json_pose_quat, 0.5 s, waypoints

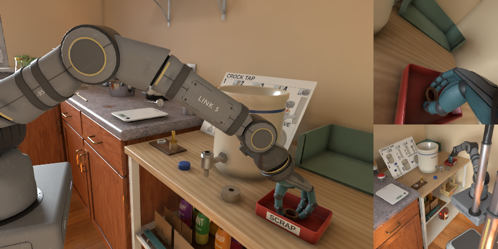R 639 -187 876, 0 0 -100, 96 -29 0, 30, tips 13 17 104, 20 61 105, 5 60 105. Base. Camera 257 -519 1203, 35 89 -28, 93 -35 3
{"arm": {"position": [0.639, -0.187, 0.876], "rotation": [0.002, 0.802, 0.597, 0.001], "gripper": 0.030, "thumb": [0.013, 0.017, 0.104], "index": [0.020, 0.061, 0.105], "middle": [0.005, 0.060, 0.105]}, "base": [0.000, 0.000, 0.000]}

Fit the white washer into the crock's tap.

{"arm": {"position": [0.628, -0.180, 0.920], "rotation": [0.002, 0.800, 0.600, 0.001], "gripper": 0.040, "thumb": [0.013, 0.013, 0.104], "index": [0.020, 0.066, 0.105], "middle": [0.005, 0.065, 0.105]}}
